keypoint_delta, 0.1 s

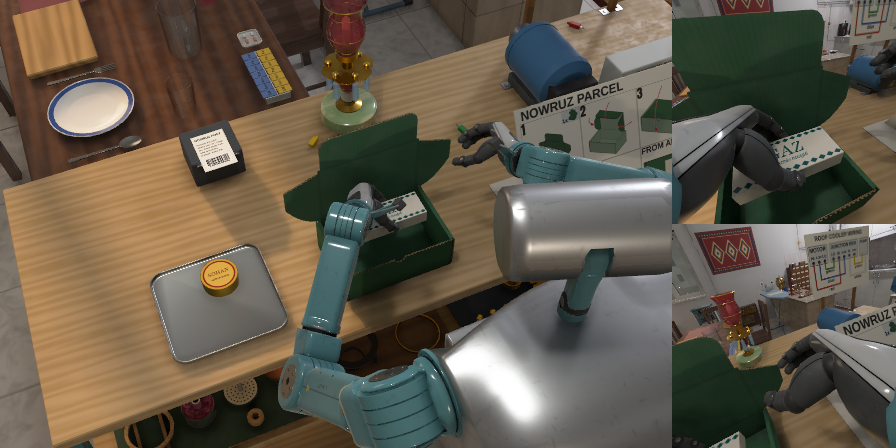R 203 1131 1083, -74 62 26, 33 0 94, 40, tips 15 19 124, 21 74 126, 4 74 125. L 55 1222 1003, 53 82 22, 38 0 -93, 53, tips 15 -14 125, 21 -81 125, 4 -82 125. Base. Camera 1367, -3 78 63, 100 4 0

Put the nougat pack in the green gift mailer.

R500500500502500504499500496t500499501i500499500m500500500 L497523505495500514506500486t502480497i500514499m500507499 B500500500
